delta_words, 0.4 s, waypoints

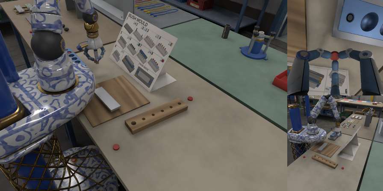R -240 634 1036, 1 100 2, -31 -1 95, 20, tips 0 -19 132, 15 8 132, -15 9 132. Base. Camera 707, 2 64 76, 100 -3 0

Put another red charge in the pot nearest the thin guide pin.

R left 79 up 36 near 15 cw 13 tipleft 1 close 15t500504498i495497497m505497497
